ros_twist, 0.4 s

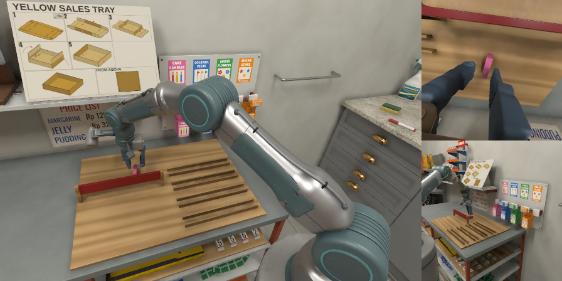R 716 282 872, 17 -6 -98, 34 94 0, 34. Base. Camera -42 404 1507, 69 -45 -57, -50 -86 7

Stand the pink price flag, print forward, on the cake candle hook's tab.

twist: {linear: {x: 0.002, y: -0.012, z: -0.092}, angular: {x: 0.02, y: 0.00, z: 0.00}}
gripper: {position: 0.034}
cmd_vel: {linear: {x: 0.000, y: 0.000}, angular: {z: 0.000}}
